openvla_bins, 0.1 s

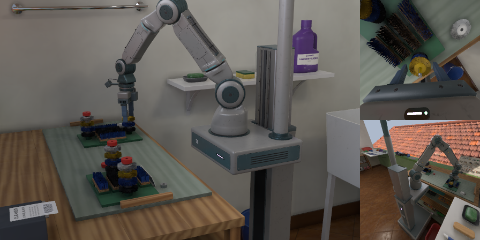R -227 -13 1921, 2 96 27, 23 -27 94, 68. Base. Camera 1465, -2 -97 -26

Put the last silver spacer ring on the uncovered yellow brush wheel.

128 122 126 128 128 128 157 128 128 128
